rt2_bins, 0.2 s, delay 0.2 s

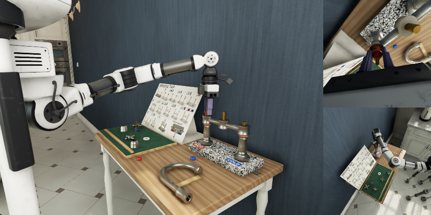R 784 -283 179, -1 0 -100, -78 -63 1, 26. Base. Camera -14 -577 372, 81 55 -20, 56 -83 -1

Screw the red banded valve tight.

0 128 128 130 128 128 128 160 128 128 128
